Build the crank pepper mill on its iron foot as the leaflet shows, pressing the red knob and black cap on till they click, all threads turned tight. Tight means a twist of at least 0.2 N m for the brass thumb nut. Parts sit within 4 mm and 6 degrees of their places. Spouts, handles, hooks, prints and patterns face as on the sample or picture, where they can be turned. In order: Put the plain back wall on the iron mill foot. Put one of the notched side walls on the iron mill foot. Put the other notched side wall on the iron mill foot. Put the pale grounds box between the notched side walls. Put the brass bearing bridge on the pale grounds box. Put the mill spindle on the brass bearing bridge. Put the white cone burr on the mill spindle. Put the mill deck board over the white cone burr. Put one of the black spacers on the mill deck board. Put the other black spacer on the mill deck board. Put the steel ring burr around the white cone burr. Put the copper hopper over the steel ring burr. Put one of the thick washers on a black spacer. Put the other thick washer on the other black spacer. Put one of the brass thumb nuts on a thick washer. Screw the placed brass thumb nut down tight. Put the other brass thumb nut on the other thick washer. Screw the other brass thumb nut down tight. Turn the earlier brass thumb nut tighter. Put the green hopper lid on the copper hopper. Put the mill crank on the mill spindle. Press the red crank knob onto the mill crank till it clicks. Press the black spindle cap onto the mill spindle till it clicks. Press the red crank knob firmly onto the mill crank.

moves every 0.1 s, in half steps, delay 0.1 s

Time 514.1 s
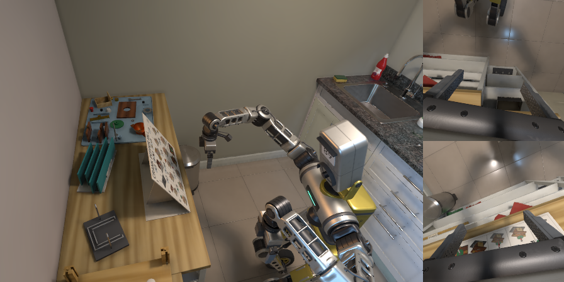C541 R515724477500600500511500401110e575684515 L565720370500600500512500401110e608678314

hold
R500496500 L500496500
R500488500e500488500 L500488500e500488500
R500474500e500474500 L500474500e500474500
R500462500e500462500 L500462500e500462500
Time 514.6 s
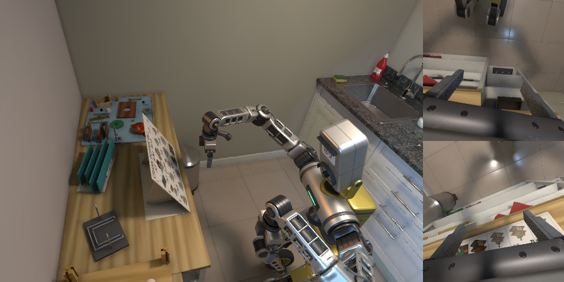C541 R515722477500600500511500401110e575683514 L565718370500600500512500401110e608678314

R500454500e501456498 L500454500e499456502
R500446500e501454498 L500448500e499454502
R500452500e500456500 L500452500e500456500
R500456500e500456500 L500454500e500456500
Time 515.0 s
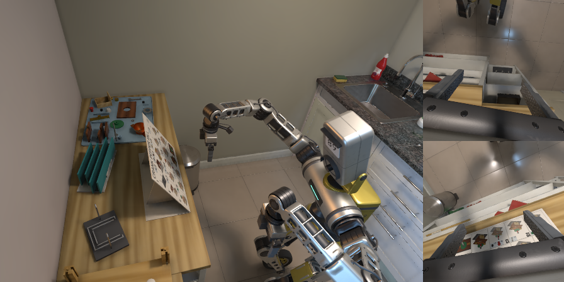C541 R515712477500600500512500401110e575674514 L565708370500600500512500401110e608669314

R500458500e500456500 L500456500e500456500
R500456500e500456500 L500456500e500456500
R500456500e500456500 L500458500e500458500
R500458500e500458500 L500460500e500458500
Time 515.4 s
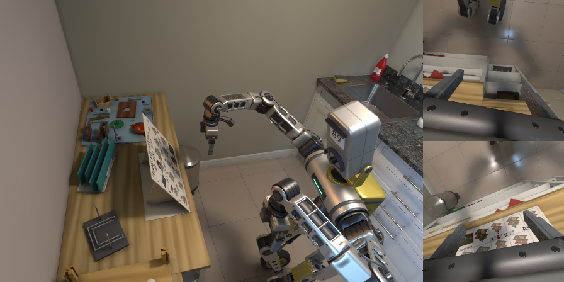C541 R515702477500600500511500401110e575665514 L565699370500600500512500401110e608659314

R500458500e500458500 L500460500e500458500
R500460500e500458500 L500460500e500458500
R500460500e500458500 L500458500e500458500
R500460500e500460500 L500460500e500458500
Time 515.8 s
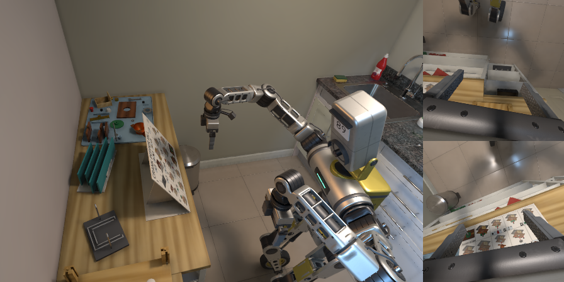C541 R515694477500600500511500401110e575656514 L565690370500600500512500401110e608650314

R500460500e500460500 L500460500e500460500
R500462500e500460500 L500462500e500460500
R500466500e499462502 L500466500e501462498
R500476500e499468504 L500476500e499468498
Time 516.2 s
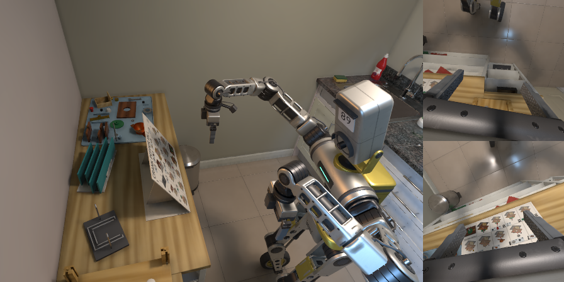C541 R515685477500600500511500401110e575647514 L565681370500600500512500401110e608641314

hold
L500498500
R500500500
hold
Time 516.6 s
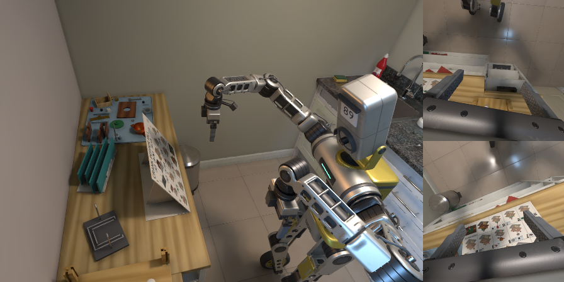C541 R515683477500600500511500401110e575643515 L565680370500600500512500401110e608637314

hold
E499500
E486502
E460505
E426510
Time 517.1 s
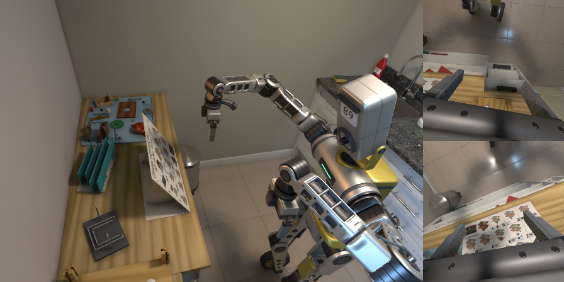C541 R515683477500600500511500401110e575643515 L565679370500600500512500401110e608637314

E394514
E369517
E355519
E354519
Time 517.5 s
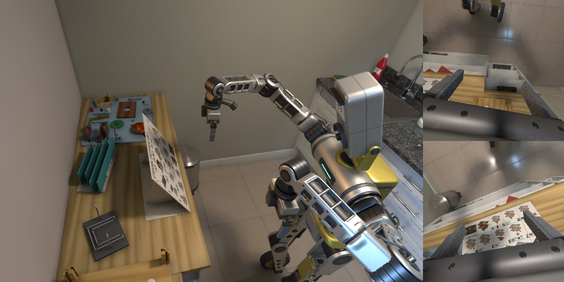C541 R515683477500600500511500401110e575643515 L565679370500600500512500401110e608637314

E365518
E389515
E423510
hold
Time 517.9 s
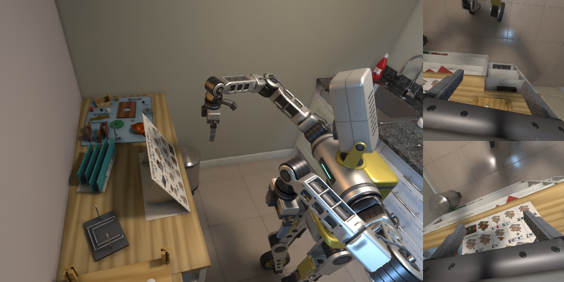C541 R515683477500600500511500401110e575643515 L565679370500600500512500401110e608637314

hold
hold
hold
hold
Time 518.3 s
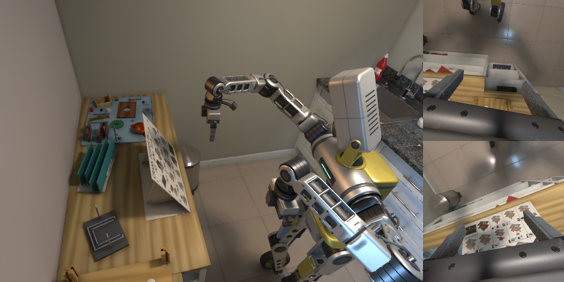C541 R515683477500600500511500401110e575643515 L565679370500600500512500401110e608637314

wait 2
B500500498
B500500491
B500500481
B500500470
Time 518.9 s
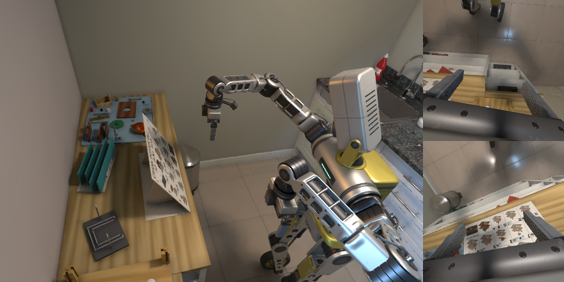C541 R516683480500600500510500400110e576643515 L564679371500600500510500400110e607637314

R500500503 B500500459
L499500502 B500500450
R500500503 B500500442
B500500435
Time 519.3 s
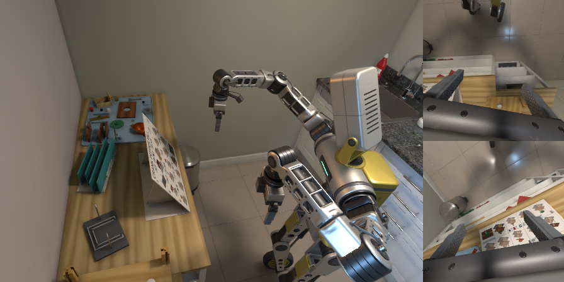C541 R524683497500600500497500400110e587643523 L558679383500600500497500400110e595637320

R502500501 L501500503 B500500428
R502500501 B500500424
B500500421
B500500419
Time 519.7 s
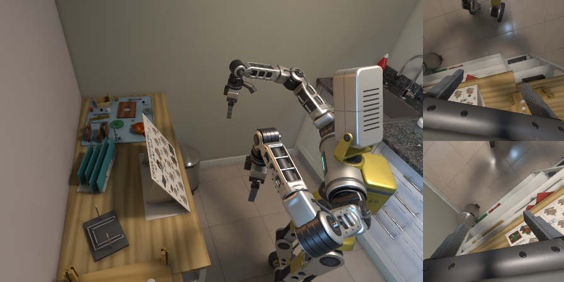C541 R543683522500600500476500403110e609643534 L551679404500600500476500403110e575637334

B500500419
B500500421
B500500424
B500500428
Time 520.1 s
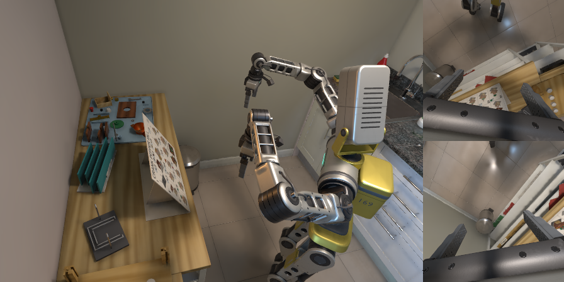C541 R570683545500600500453500412110e637643541 L550679428500600500453500411110e555637354

B500500433
B500500440
B500500449
L498500498 B500500459
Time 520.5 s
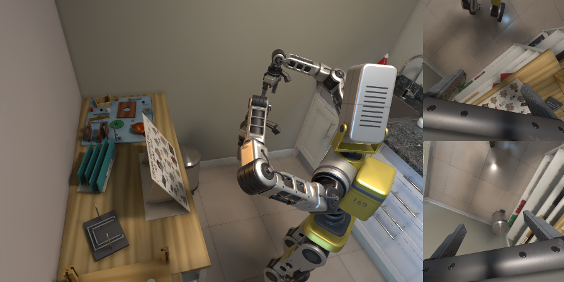C541 R594683558500600500437500422110e661643541 L552679448500600500437500422110e543637375

R498500498 B500500468
B500500478
L500500498 B500500490
R498500498 B503500498
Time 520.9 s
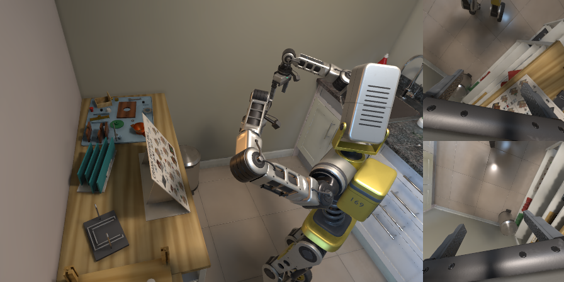C541 R606683562500600500431500428110e672643540 L554679456500600500431500428110e539637386

B509500501
B518500500
B527500500
B536500500
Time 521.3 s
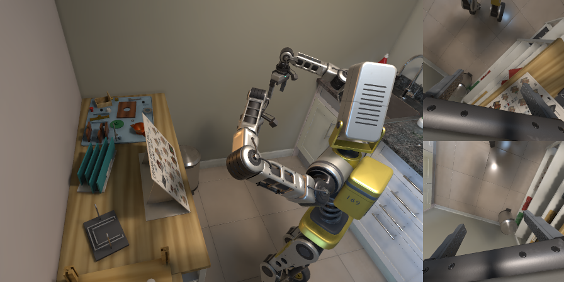C541 R602683565500600500431500428110e670643542 L551679459500600501431500428110e536637388

B544500500
R498500502 B550500500
B556500500
B561500500
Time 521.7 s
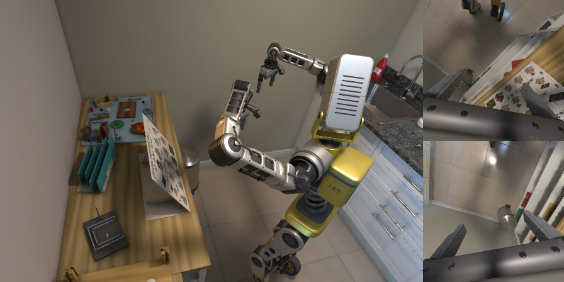C541 R588683579500600500431500428110e657643554 L537679472500600500431500428110e523637401

B565500500
B568500500
B570500500
B572500501
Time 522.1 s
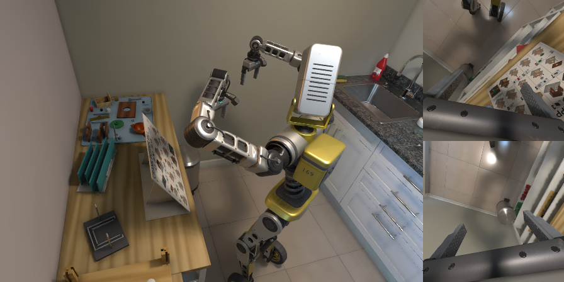C541 R567683598500600500431500428110e637643573 L516679492500600500431500428110e504637420

B572500501
B570500500
B567500500
B564500500
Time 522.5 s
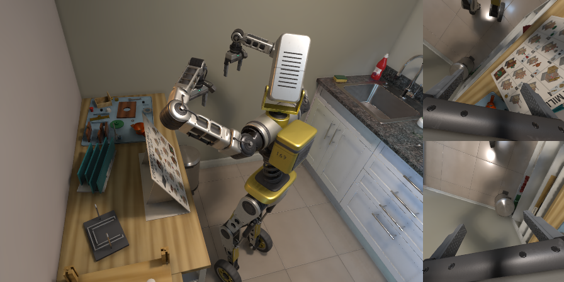C541 R545683619500600500431500428110e615643594 L494679513500600500431500428110e481637441

B559500500
B554500500
B548500500
B541500500
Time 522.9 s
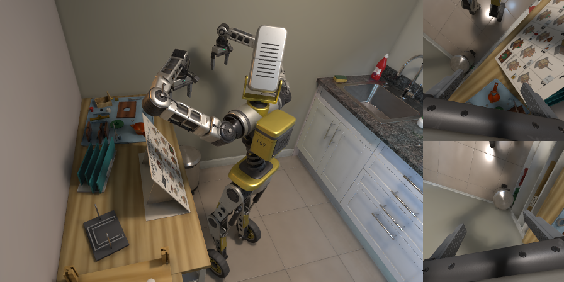C541 R527683637500600500431500428110e596643612 L476679530500600500431500428110e463637458

B533500500
B524500500
B516500500
hold
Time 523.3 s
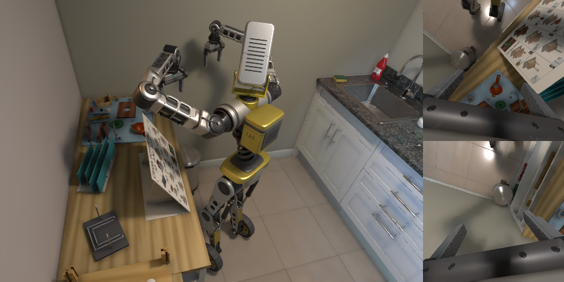C541 R518683646500600500431500428110e585643622 L467679539500600500431500428110e452637469

B502500503
B500500508
B500500515
B500500522
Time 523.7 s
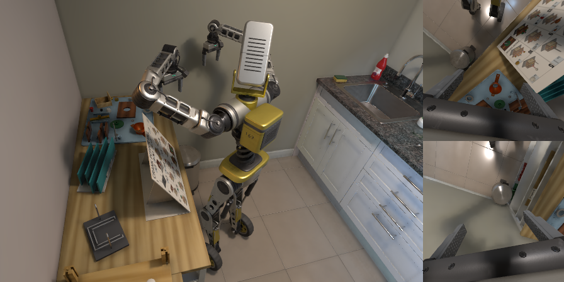C541 R515683645500600500432500427110e583643624 L466679538500600500432500427110e451637469

R498500498 L500500498 B500500529
R498500498 B500500536
B500500542
B501500548
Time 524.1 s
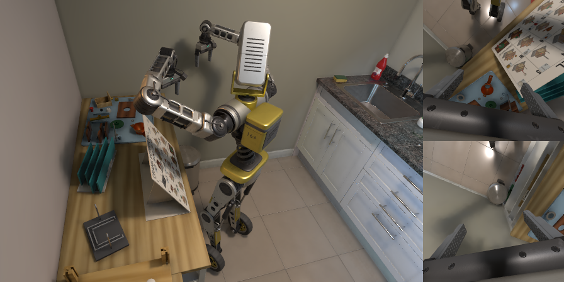C541 R502683640500600500439500421110e573643625 L464679529500600500439500421110e455637460

B501500553
L498500498 B500500559
B500500564
R500498498 B500500568
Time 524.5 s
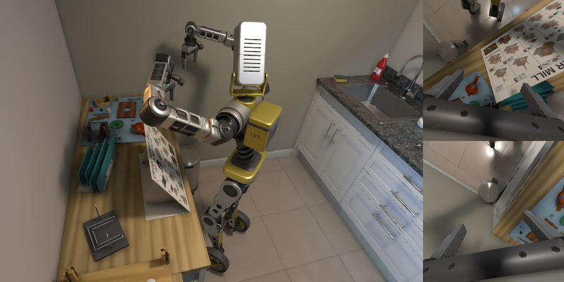C541 R481683629500600500453500412110e555643625 L461679512500600500453500412110e463638443

R498500498 B500500572
B500500576
B500500579
B500500581
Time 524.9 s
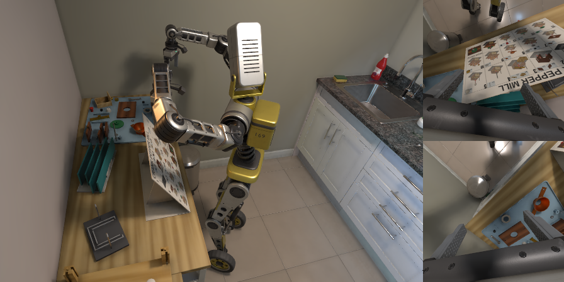C541 R457683608500600500473500404110e530643621 L463679490500600500473500404110e479638424

B500500583
B500500585
B500500586
B500500587
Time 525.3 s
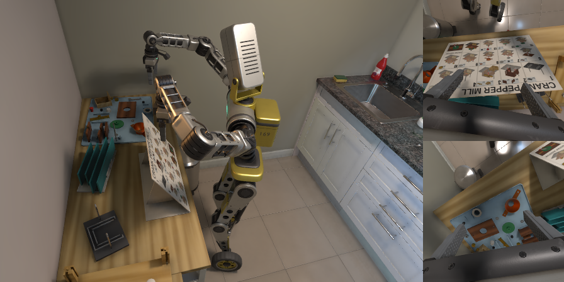C541 R435683579500600500498500400110e503643610 L470679466500600500498500400110e503638406

B500500586
B500500585
B500500584
B500500582
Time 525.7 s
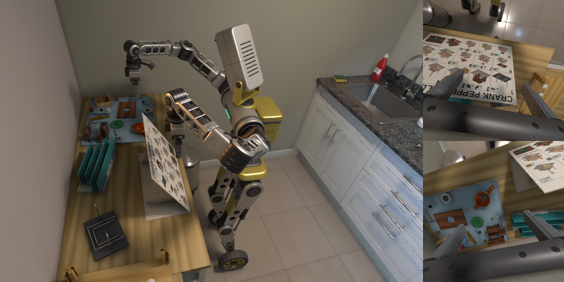C541 R422683544500600500523500403110e479643591 L484679444500600500523500403110e530638394

B500500580
B500500577
B500500573
B500500569
